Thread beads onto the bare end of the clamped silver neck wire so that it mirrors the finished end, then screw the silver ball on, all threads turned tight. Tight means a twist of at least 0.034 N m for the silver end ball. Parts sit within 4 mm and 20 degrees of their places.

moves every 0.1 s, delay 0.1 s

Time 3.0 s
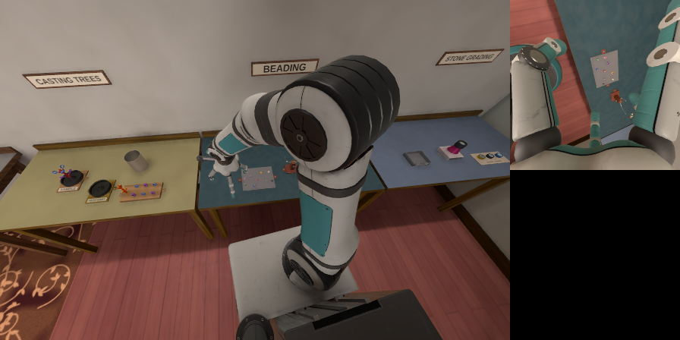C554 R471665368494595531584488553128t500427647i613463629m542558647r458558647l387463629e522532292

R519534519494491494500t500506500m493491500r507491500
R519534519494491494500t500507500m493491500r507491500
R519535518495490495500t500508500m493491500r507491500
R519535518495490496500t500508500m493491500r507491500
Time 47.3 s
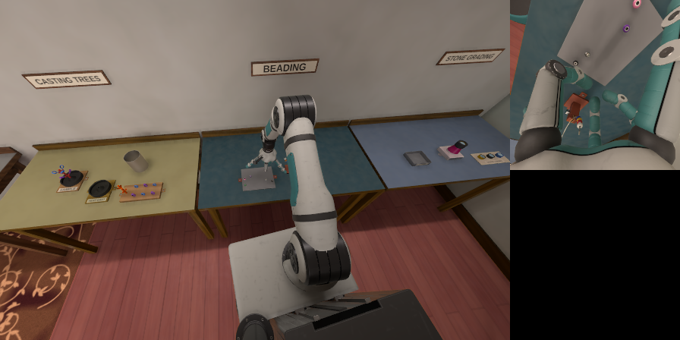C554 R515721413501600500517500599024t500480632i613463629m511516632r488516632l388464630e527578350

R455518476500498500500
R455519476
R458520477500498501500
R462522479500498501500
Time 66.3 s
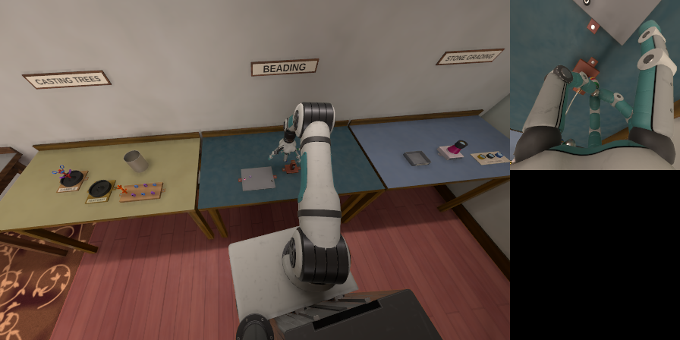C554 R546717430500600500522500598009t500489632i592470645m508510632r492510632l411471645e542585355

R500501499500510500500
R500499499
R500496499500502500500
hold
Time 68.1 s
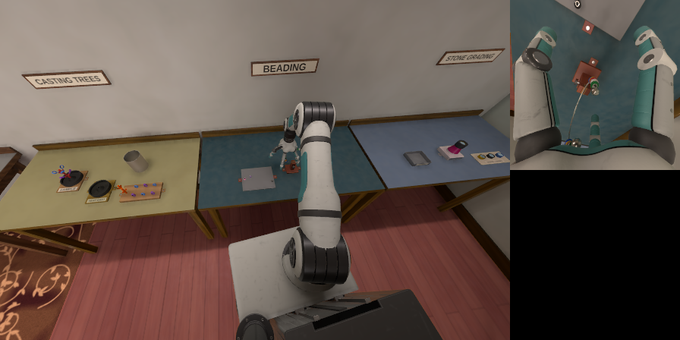C554 R546716430500600500534500594158t500411647i585472647m552572647r448572647l415473646e542585354

R500498499500499499500t500511500i491503500m494492500r505492500l510503500
R500498499500498497500t500509500i490503500m494491500r506492500l510503500
R500498499501498496500t500506500i490503500m494491500r506492500l510503500
R500498499501497496500t500504500i490503500m494492500r506491500l510503500
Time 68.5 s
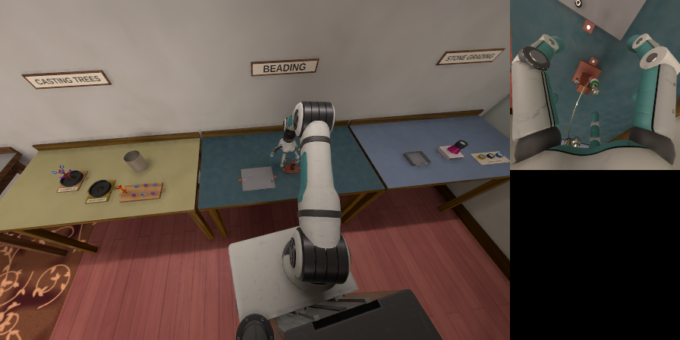C554 R546716430502600500532500595138t500424647i574476647m546563647r454563647l427476647e541585354

R499498499500496496500t500504500i489503500m494492500r506491500l511503500
R499498499500496496500t500506500i489503500m494492500r506491500l511503500
R499498499500495495500t500507500i489503500m494491500r507491500l511504500
R500498499500494495500t500508500i489504500m494491500r507491500l511504500
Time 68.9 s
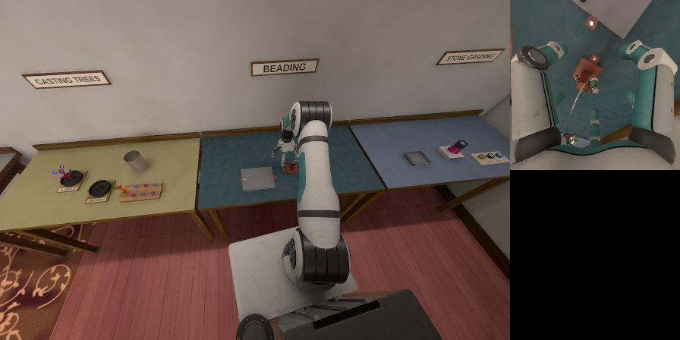C554 R546715430508600501528497596118t500430647i562480647m539553647r462552647l439480647e539584354

R500498499500493495500t500508500i489504500m493491500r507491500l511504500
R499498499500493495500t500508500i489504500m493491500r507491500l511504500
R499498499499492494500t500508500i489504500m493491500r507491500l511504500
R500497499499492494500t500509500i489504500m493490500r507490500l511504500
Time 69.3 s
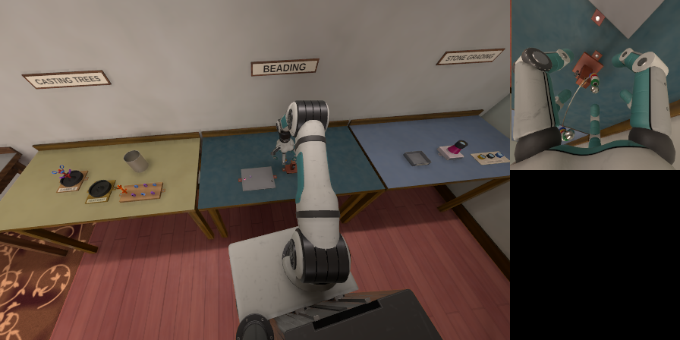C554 R546715430516599502517496598094t500440647i549484647m531543647r470542647l452485647e537583354

R500498499499491495500t500510500i488504500m493490500r507490500l512503500
R500498499499491496500t500511500i488504500m493490500r507490500l511503500
R500498499499492496500t500511500i495502500m496495500r503495500l505501500
R500498499499492496500t500511500i495502500m496495500r504495500l505502500
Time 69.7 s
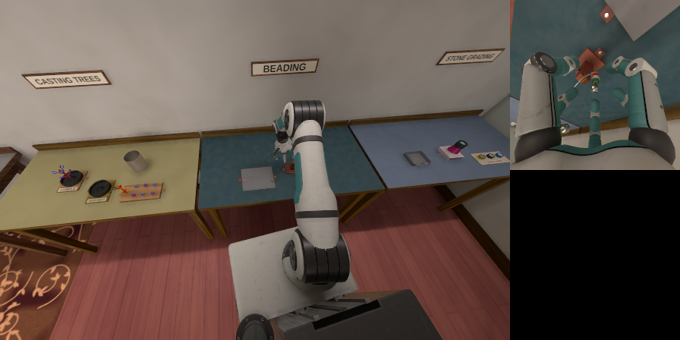C554 R546714430523597502504497600067t500452647i536489647m523532647r478531647l465489647e535583354

R500498499499493496500t500511500
R500498499499494497500t500503499i494502498m496495498r504495498l505502498
R500499499499496498500t500513495i480506491m487483491r512483491l519506491
R500499499t500503500i500499500m500499500r499500500l499500500
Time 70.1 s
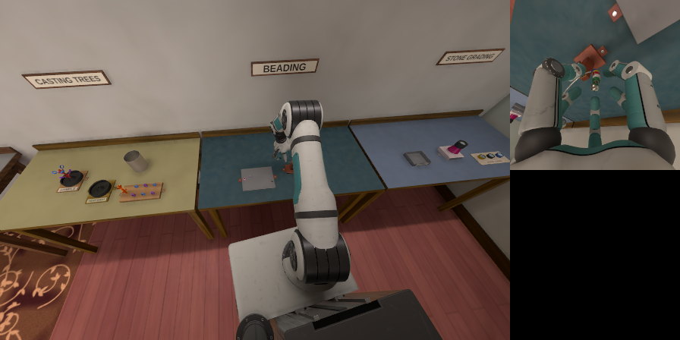C554 R546714430528596504493498600051t500464647i531490647m519527647r481526647l470490646e533583353

R500499499500499500500t500505499i495501498m497496498r503496498l504501499
Rt500498502i510497504m506508504r494508504l490497504
Rt500499501
hold
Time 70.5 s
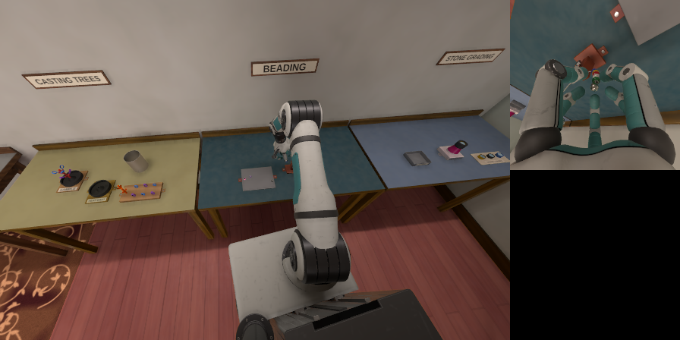C554 R546714430529596504491499600038t500469645i524492644m515521644r485520644l475492644e533583353

Rr498503501
hold
Rt500501500i499500500m499499500r501499500l501500500
Rt500504500i496501500m497496500r503496500l504501500
Rt500504500
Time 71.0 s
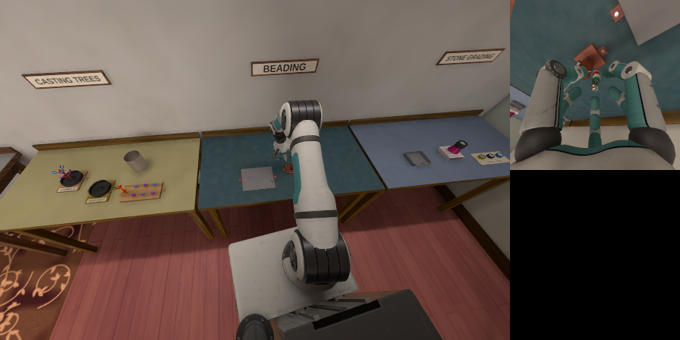C554 R546714430528596504491499600046t500469646i530490646m518525647r482525647l470490646e533583353

Rt500504500i496501500m497496500r503496500l504501500
Rt500504500i496501500m497496500r503496500l504501500
Rt500504500i496501500m497496500r503496500l504501500
Rt500504500i496502500m497496500r503496500l504501500
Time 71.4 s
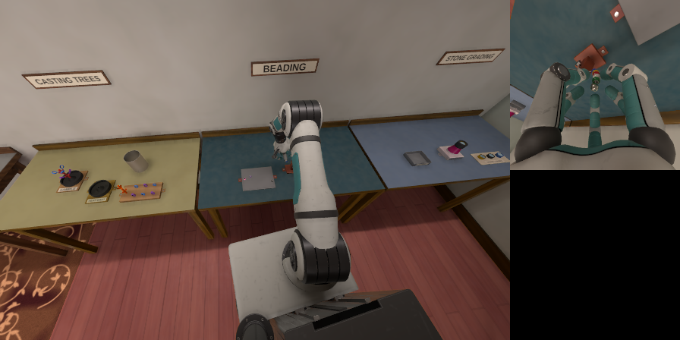C554 R546714430528596504491499600035t500474646i525492647m515520647r485520647l475492646e533583353

Rt500504500i495502500m497496500r503496500l504501500
Rt500504500i495502500m497495500r503496500l504501500
Rt500504500i495501500m497495500r503496500l504502500
Rt500504500i495501500m497495500r503496500l504502500
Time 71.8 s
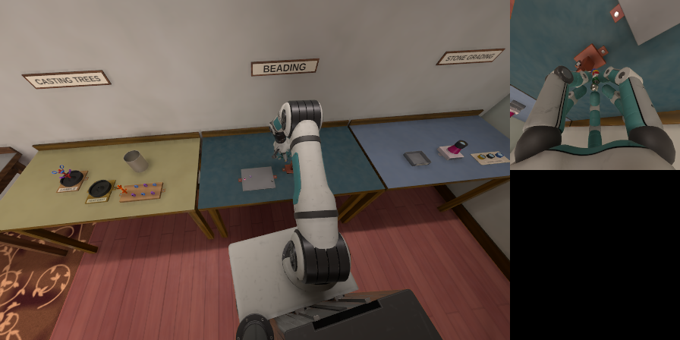C554 R546714430528596504491499600024t500479646i520494647m511516647r488516647l479493646e533583353

Rt500504500i495501500m496495500r503495500l504502500
Rt500504500i495502499m496495499r504495499l504501500
Rt500504500i495502499m496495499r504495499l505501500
Rt500504500i495502500r501499499l505501500
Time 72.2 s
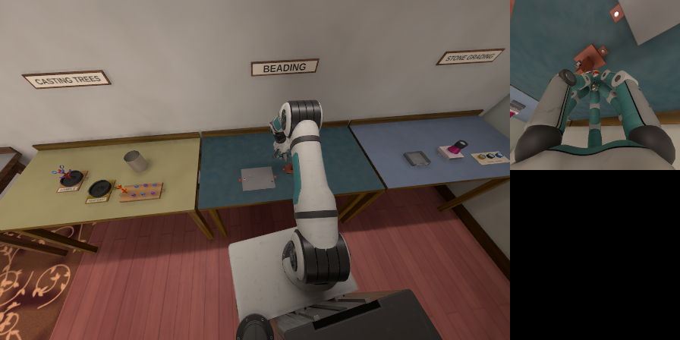C554 R546714430528596504491499600013t500484646i514495646m508510647r492511647l483495647e533583353

Rt500504500m499500499l505502500
Rt500501500i499500500m498498499r501498499l501500500
Rt500503498i495502497m495494496r505493497l505502497
Rt500506496i491503494m493489493r508489494l509503494
Rt500508495i488504492m491487491r510487491l512504492
Rr509488492
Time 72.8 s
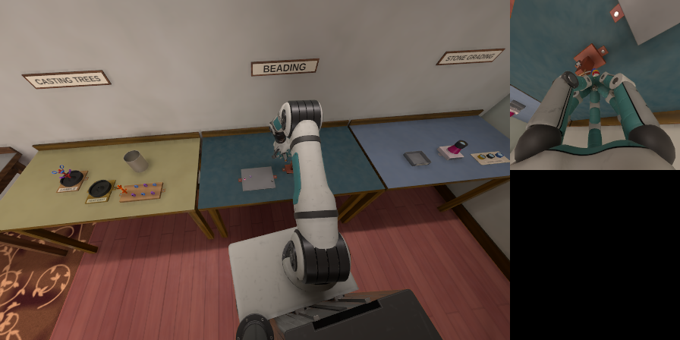C554 R546714430528596504491499600009t500486646i512496647m507509647r492510647l487496647e533583353

hold
Ri490504493m492489492r508489492
Ri490504494l511504494
hold
R500499498500502500500
R500499498503512500500t500506496i491504494m492490493r507490493l510504494
R500499498507524501500t500506497i492504495l509503495
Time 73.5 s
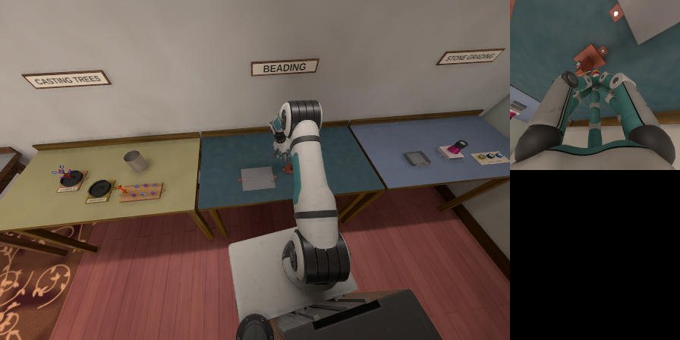C554 R546714430529596504494498600009t500487646i511496646m507509647r493510647l487496646e533583353

R500499498511535501500m493491494r507491494
R501499498513543501500t500505498
R500499499514547502500
R500499499514548502500i492503496
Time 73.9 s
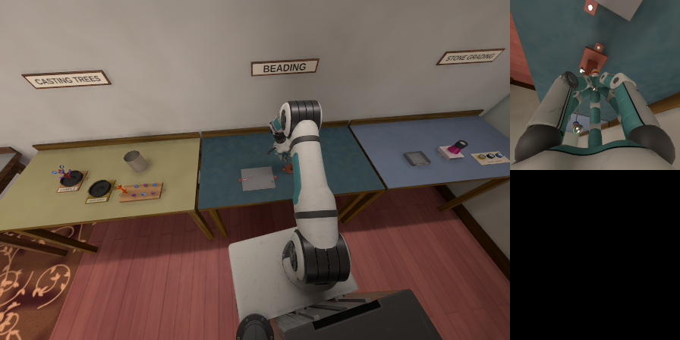C554 R546714430529596504547482587009t500487646i512497646m507509647r493511647l487496646e532583353

R500499498515548502500l508502496
R500499498515547502500
R500499499514547502500
R500499499514547502500
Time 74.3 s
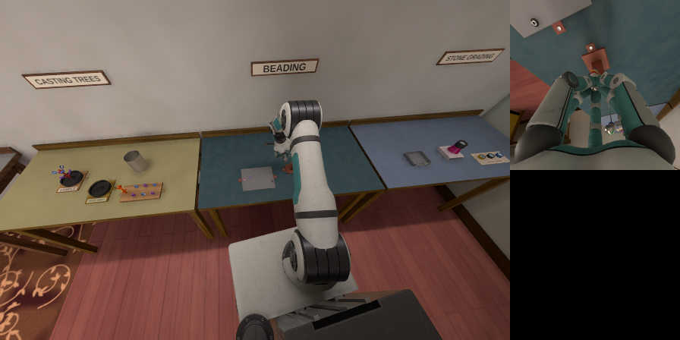C554 R546714430529596504591471530009t500488646i512496646m508509648r494511647l487497646e532583353

R500499499515547502500t500504498i492504495m490491493r505489494l507500497
R500499499515547502500
R500499499514547502500
R500499499514546501500i491505494m490491492l506500497
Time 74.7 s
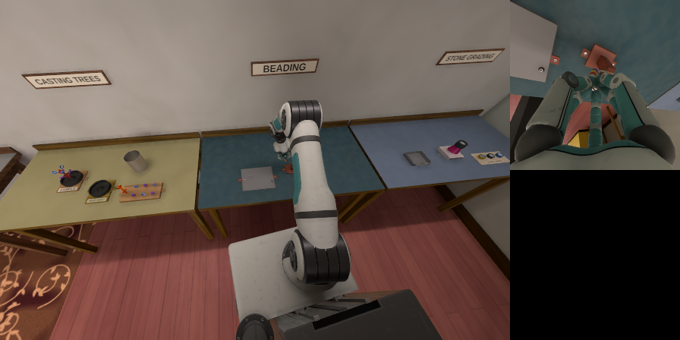C554 R546714430528596504587476458009t500487646i512496647m508510648r494511647l488497646e533583353

R500499499512540501500
R499499499510530501500
R500499499506517501500
hold
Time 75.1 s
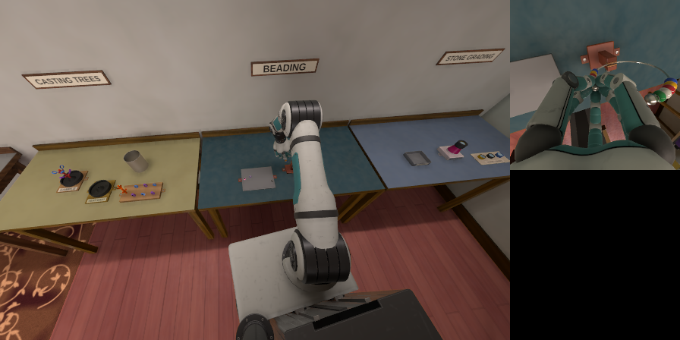C554 R546714430529596504554487417009t500487646i513497647m508510648r494511647l488496645e533583353

Ri491505494m490491492r504490494l504501498
hold
Rt500503498i493504496m493493495r503492496l503501499
Rt500501500i498501499m498498499r501497499l501500500
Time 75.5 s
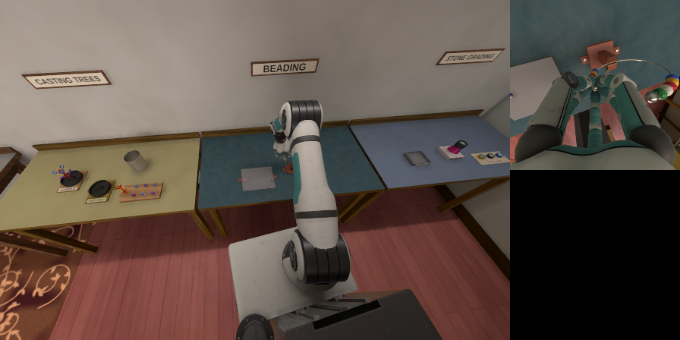C554 R546714430528596504552488415009t500487646i513497646m507510647r493510647l488496645e533583353

Rt500499500i500499500m501500500r500501500l501500500
Ri501500500m501500500l499500500
Ri501500499m500500499
Rt500499500m500501499r499501500l498500500
Rt500497500i502499499m501502499r498502500l497499500
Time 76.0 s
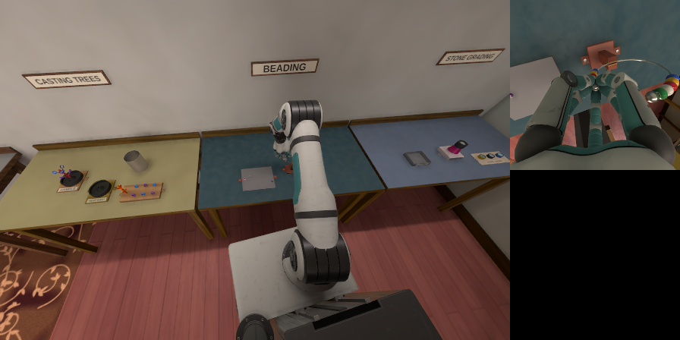C554 R546714430529596504552488416013t500485646i515496647m509512648r493512647l487496645e533583353

Rt500496500i503499500m502503499r497503500l497499500
Rt500498500l498499500
Ri502499500m502503500r498502500
Rm501502500l499500501
Ri500499500l499500501
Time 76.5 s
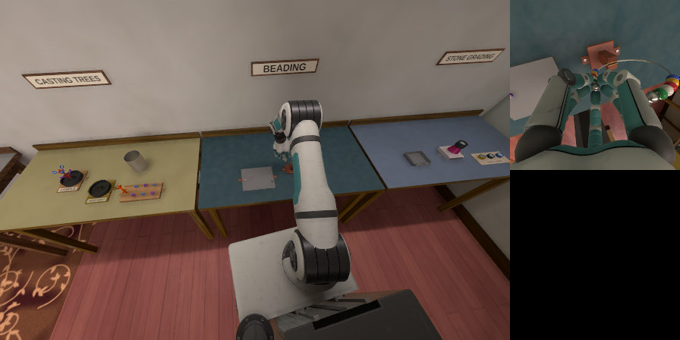C554 R546714430529596504552488416020t500482646i517495646m511515647r490515647l484495645e533583353

R501499499499498500500t500499500r499500500
R501499499496488499500l499500500
R500499499493475499500
R500499499489463499500
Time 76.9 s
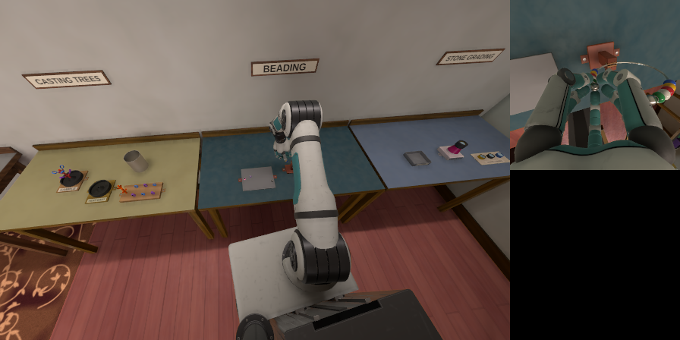C554 R546714430529596504562484423021t500482646i518494646m511515647r489515647l483495646e533583353

R501499499486455498500
R501500499485451498500
R500499499485450498500
R500499499485450498500
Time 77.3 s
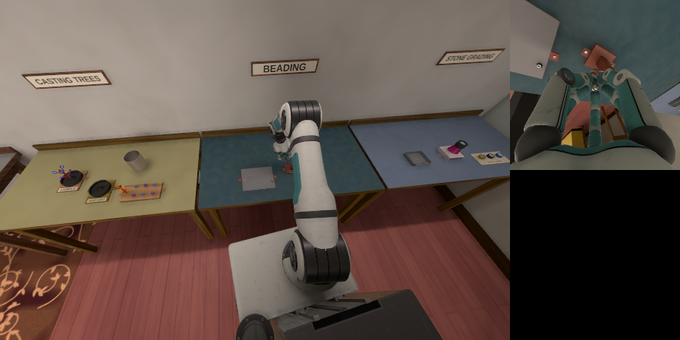C554 R546714430529596503595472483021t500481646i518494646m511515647r489515647l483495646e533584354

R501499499485450498500
R501499499485450499500
R501499499485451499500
R501499499485451498500
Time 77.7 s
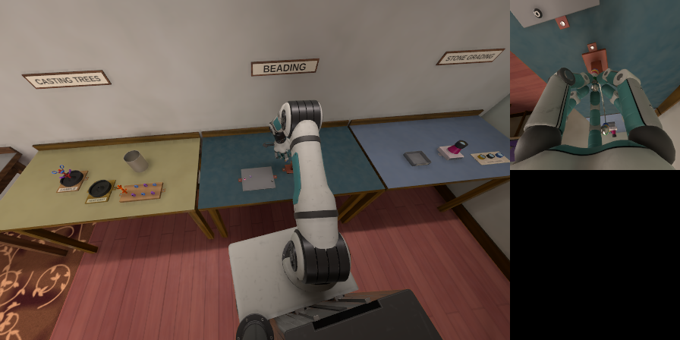C554 R546714430529596504578475558021t500481646i518494646m511515647r489515647l483495646e533583353

R500499499485450498500
R500499499485450498500
R500499499485450498500
R501499499485450498500
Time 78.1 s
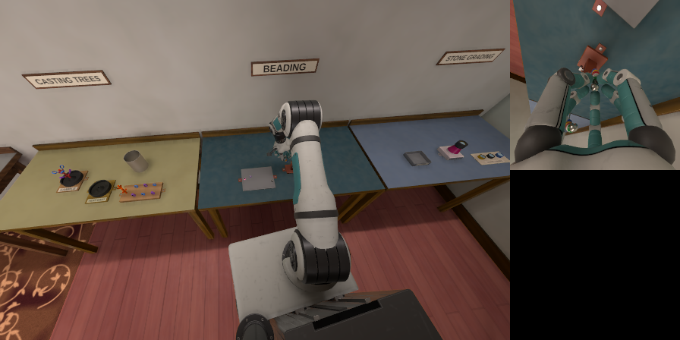C554 R546714430529596504516492598021t500481646i518494646m511515647r489515647l483495646e533583353

R501499499485450498500
R501499499485450498500
R500499499485450498500
R500499499485451498500
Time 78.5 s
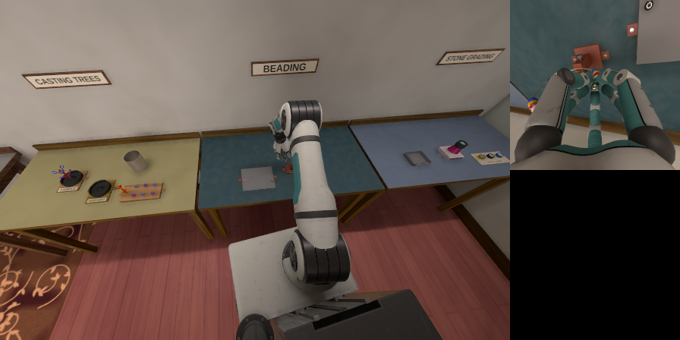C554 R546714430529596504444514582021t500481646i518494646m511515647r489515647l483495646e533583353

R500499499485451498500
R501499499485450498500
R501499499485450498500
R501499499485450498500
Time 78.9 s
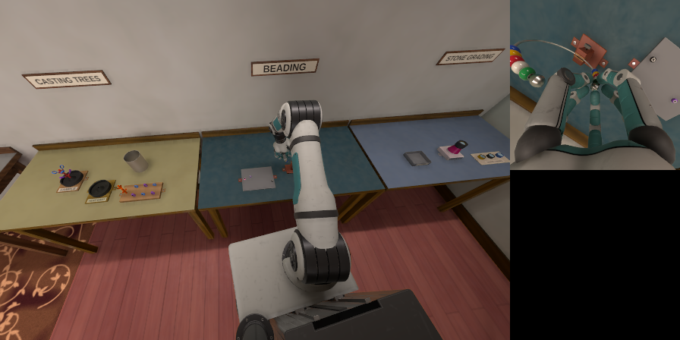C554 R546714430529596504406528518021t500481646i518494646m511515647r489515647l483495646e533583353

R500499499485450498500
R500499499485450498500
R500499499485451499500
R501499499485451499500
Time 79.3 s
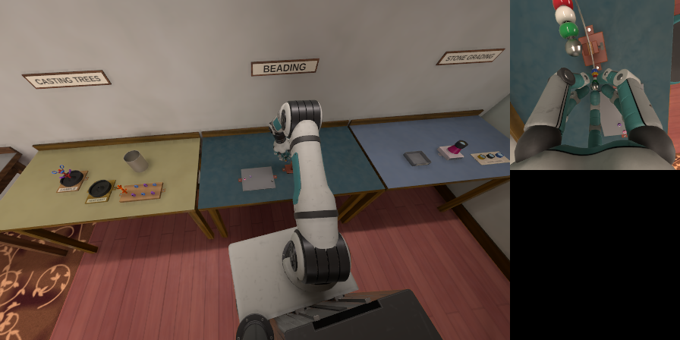C554 R546714430529596504422526444021t500481646i518494646m511515647r489515647l483495646e532583353

R501499499485450498500
R501499499485450498500
R500499499486451498500
R500499499488458499500
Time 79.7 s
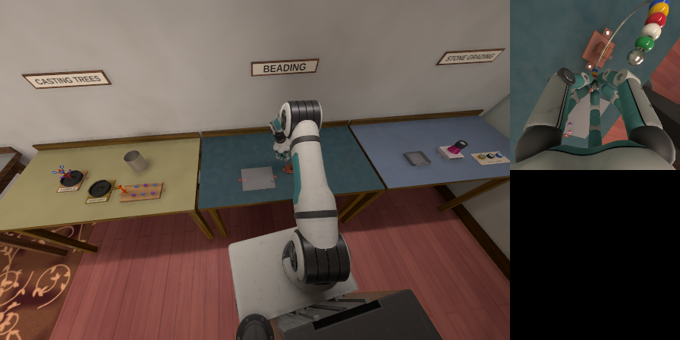C554 R546714430529596503482509402021t500481646i518494646m511515647r489515647l483495646e533583353

R500499499490468499500
R501499500495482499500
hold
hold
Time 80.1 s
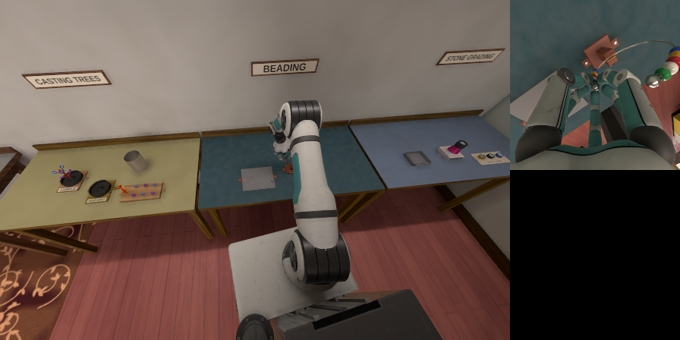C554 R546714430529596504522497402021t500481646i518494646m511515647r489515647l483495646e533583353

Rt500501500i499500500m498498499r501498499l501500500
Rt500504500i495501500m496495499r503495499l504501500
hold
Rt500505500i495502500m497496500r503496500l504501500
Rt500505500i495502500m500500501r503496500l504501500
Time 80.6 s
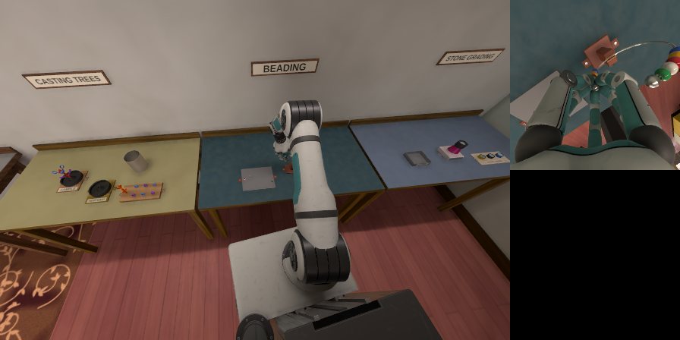C554 R546714430529596504522498402013t500485646i514495647m509512647r492511646l485495646e533583353

Ri499500500m500501500r500501500l504501500
Rt500501500i498501499m499498499r501499499l501500500
Rt500503497i493502496m495493496r504494496l505501497
Rt500507496i488504494m493490494r507490494l509503495
Ri489504494l508503495
Rr506492495l508503495
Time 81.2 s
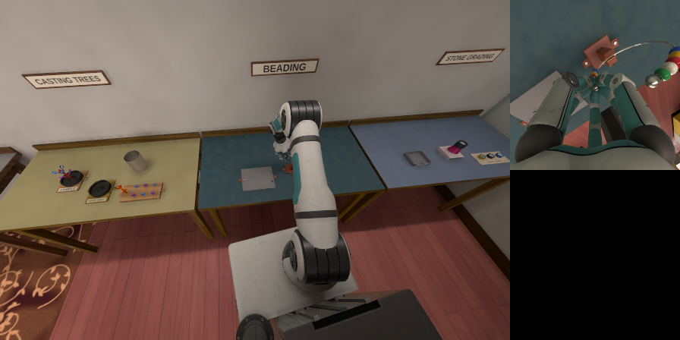C554 R546714430529596504521498402009t500487647i512496647m508511646r492510647l488496646e533583353

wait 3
R500500499500502500500
R500500499503512501500
R500499499508525501500
R501499499512537502500
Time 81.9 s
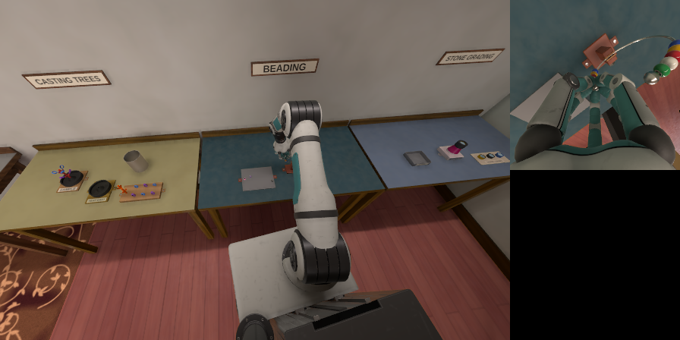C554 R546714430529596504509501400009t500488647i512496647m508511646r493510647l488496646e533584354

R500499499514545502500
R500499499514549502500
R500500499515550502500
R500499499515550502500t500507496m494494496
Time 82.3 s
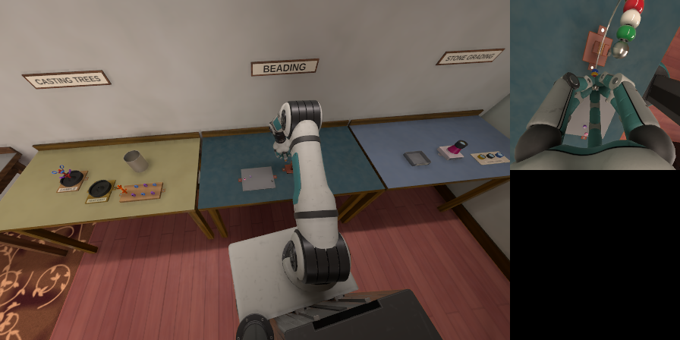C554 R546714430529596503445519419009t500487647i512495647m508510646r493510646l488496646e533583354

R500499499515550502500
R501500499515550502500
R500499499515550502500
R500499499515550502500
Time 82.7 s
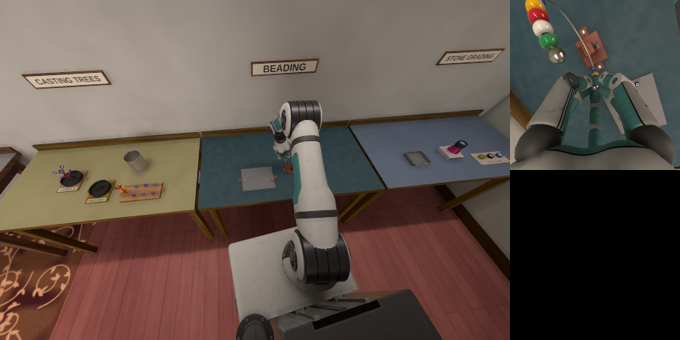C554 R546714430529596503406529483009t500487647i512495647m508510646r493510646l487496646e533583354

R501499499516550501500m495495497l509501495
R501499499516550501500
R500499499515550502500
R501499499515550502500
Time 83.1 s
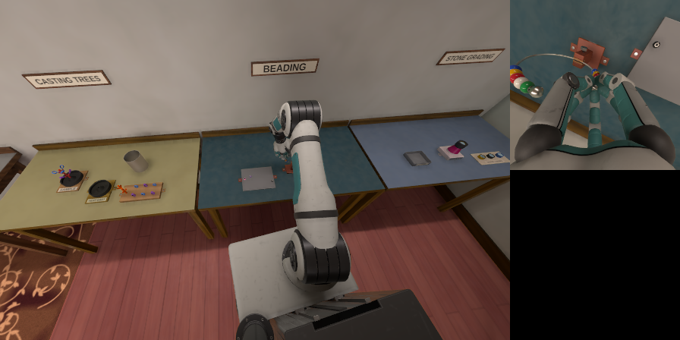C554 R546714430529596504421522558009t500487647i511496647m507510646r492510647l487496647e533583353

R501499499515550502500
R500499499515549502500
R501499499515549502500t500507496i492504495m496495497l511501494
R501499499516550501500
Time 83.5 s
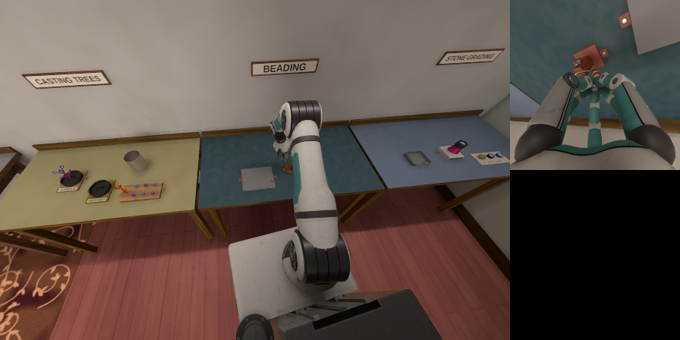C554 R546714430528596503482502598009t500487646i511496646m507510646r492510647l487496647e533584354

R501499499516550501500
R500499499515550502500i492502496m495493496r507491493l510501494
R501499499515550502500
R501499499515550502500
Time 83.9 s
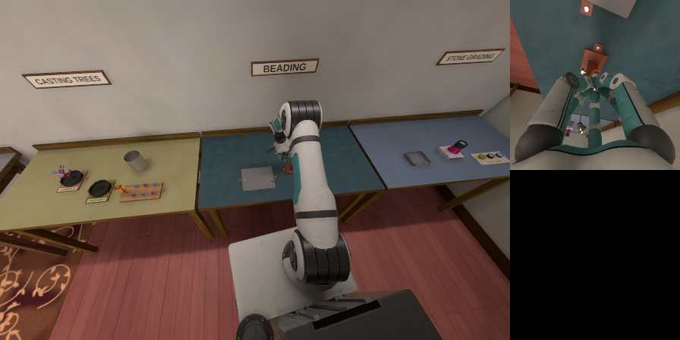C554 R546714430529596503554481582010t500488646i511497646m507511647r492511647l487496646e533583353

R501499499515550502500
R501499499515550502500
R501499499515550501500
R501499499515549501500t500505497m495491494r508490493l508501496
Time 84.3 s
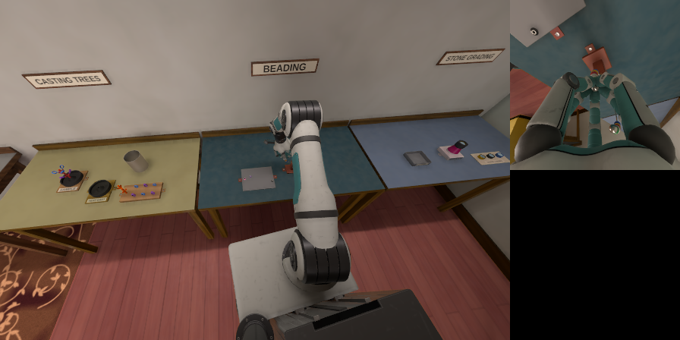C554 R546714430528596503594472518010t500489646i512496646m507512647r492511647l488496645e533583353

R501499499515549501500
R501499499515550502500
R500499499515549502500i492505495m494492494r507490493l507502496
R500498499513542501500
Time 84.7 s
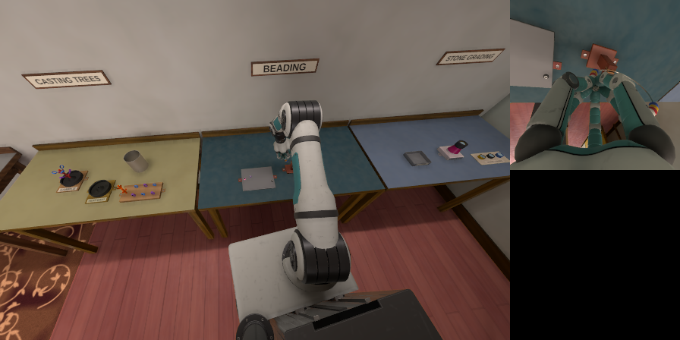C554 R546714430528596503580478444009t500488646i512495647m508511647r492511647l488496645e533584353

R500498499510532501500
R501499499506518500500
R501499499502506500500t500505498i492504496m494493495r506492495l505500498
Rt500504499i494504497m496494497r506494496l504500499
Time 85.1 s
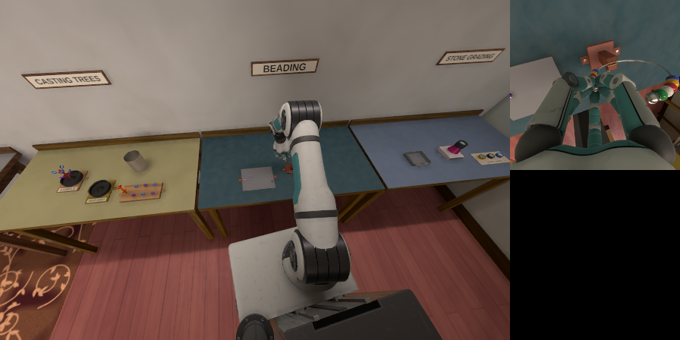C554 R546714430529596504552487416009t500488646i512496647m508511647r492510647l488497645e533583353

Rt500504498m495494496
Rt500503498i495503497m497496497r505495496l503500498
Rt500501499i498501499m499498499r502498499l501500499
Rt500499500i500499500m500500499r500500499l500500499
Ri501499500r499500500l499500500
Rt500499500m500501500r499500500
Rt500499500i501500500m501501500r499501500l499500500
Rt500497500i503499500m502503500r498503500l497499500
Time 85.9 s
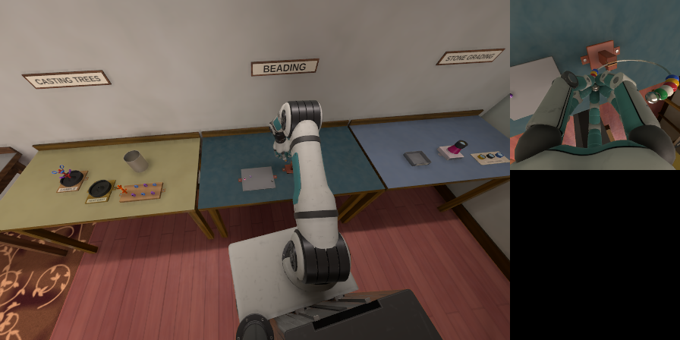C554 R546714430529596504552487416013t500486646i514495648m509512647r491511647l487496646e533584354

Rt500497500l496499500
Ri503499500r498503500
Rt500498500m501501500r499502500l498499501
Ri502500499
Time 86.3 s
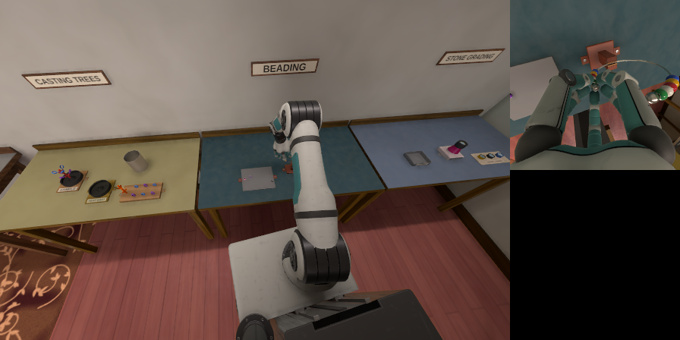C554 R546714430529596504552487416020t500483646i517494647m510515647r489514647l483495646e533584354

Ri501500499
R500499499500498500500
R500499499496488500500r501500500
R500499499492475499500
R501499499489463498500
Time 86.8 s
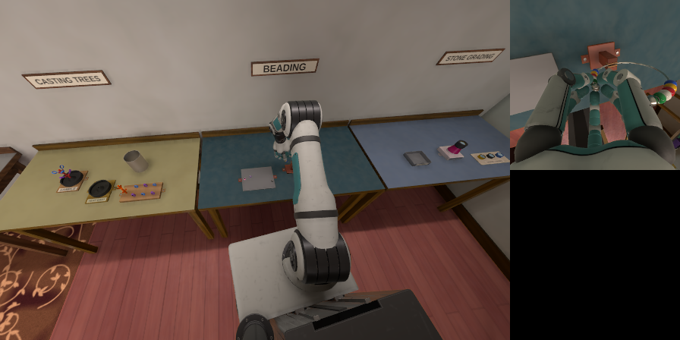C554 R546714430529596503562484424021t500482646i518494646m511515647r489515647l483495646e533584354

R501499499487454498500
R501499499485451499500
R501499499485451498500
R500499499485450498500
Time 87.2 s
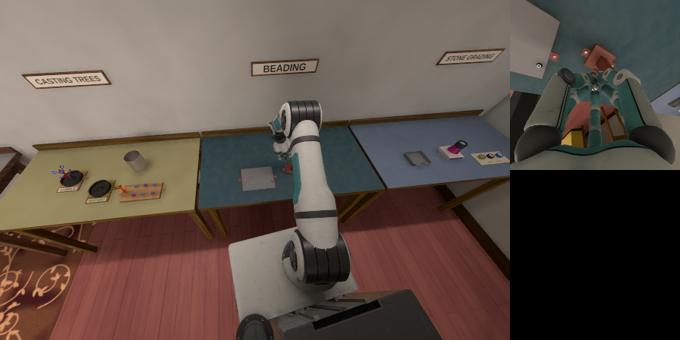C554 R546714430529596503595472484020t500482646i518494646m511515647r489515647l483495646e533584354

R500499499485450498500
R501499499485450498500
R501499499485450499500
R501499499485451499500
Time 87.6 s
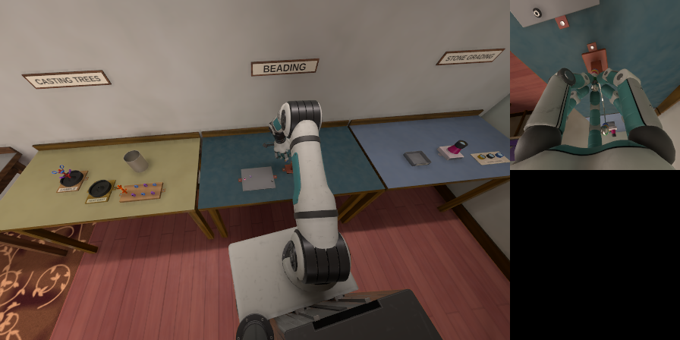C554 R546714430529596504577474558020t500482646i518494646m511515647r489515647l483495646e533583354

R500499499485451498500
R500499499485450498500
R500499499485450498500
R501499499485450498500
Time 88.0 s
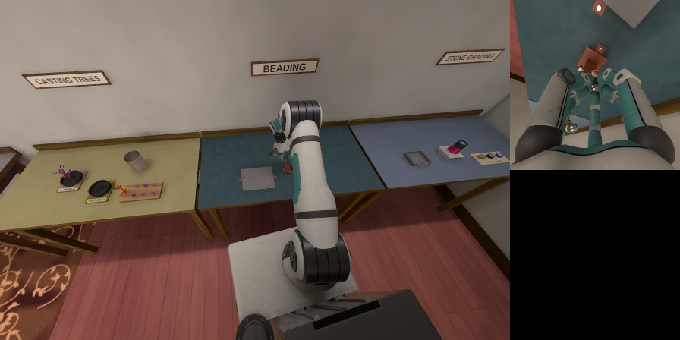C554 R546714430529596504515492598020t500482646i518494646m511515647r489515647l483495646e533583354

R501499499485450498500
R501499499485450498500
R500499499485450498500
R500499499485451498500
